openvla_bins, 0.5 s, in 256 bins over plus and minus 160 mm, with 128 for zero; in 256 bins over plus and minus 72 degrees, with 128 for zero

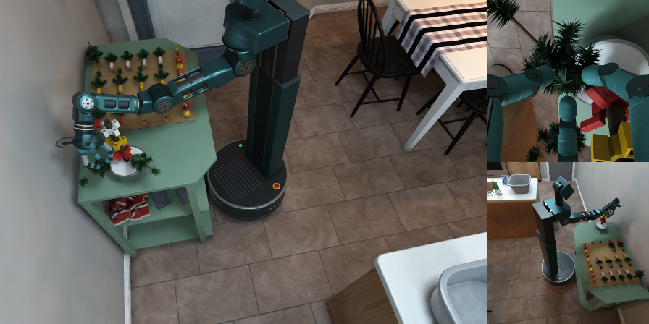R -536 -5 1211, 5 61 79, 31 -76 57, 31, tips 0 -24 153, 21 12 152, -20 11 152. Base. Camera 2048, 2 -53 -85

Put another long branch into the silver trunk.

127 118 115 128 128 128 54 128 129 128 128 128 128 128 128 128 128 128 128
